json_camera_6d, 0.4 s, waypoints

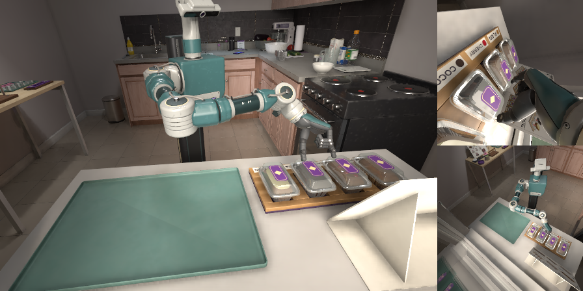R 318 32 714, 11 99 -8, 99 -10 9, 58, tips 15 -3 124, 15 96 125, 6 43 74, -10 40 66, -21 39 59. Base. Camera 516, -4 -87 -49
{"arm": {"position": [0.318, 0.032, 0.714], "rotation": [-0.077, 0.085, 0.993, 0.991, -0.099, 0.085], "gripper": 0.058, "thumb": [0.015, -0.003, 0.124], "index": [0.015, 0.096, 0.125], "middle": [0.006, 0.043, 0.074], "ring": [-0.010, 0.040, 0.066], "little": [-0.021, 0.039, 0.059]}, "base": [0.000, 0.000, 0.000]}

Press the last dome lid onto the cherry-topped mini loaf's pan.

{"arm": {"position": [0.322, 0.033, 0.717], "rotation": [-0.073, 0.086, 0.994, 0.993, -0.091, 0.081], "gripper": 0.057, "thumb": [0.015, -0.003, 0.124], "index": [0.015, 0.097, 0.125], "middle": [0.006, 0.044, 0.073], "ring": [-0.010, 0.040, 0.065], "little": [-0.021, 0.039, 0.059]}, "base": [0.035, 0.086, 0.000]}
